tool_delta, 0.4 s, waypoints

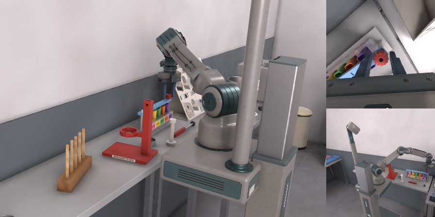R 65 570 2068, 1 100 1, 85 -1 52, 39. Base. Camera 701, 2 30 95, 100 -7 0

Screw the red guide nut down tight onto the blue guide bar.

R500500501500500501484 B500500501
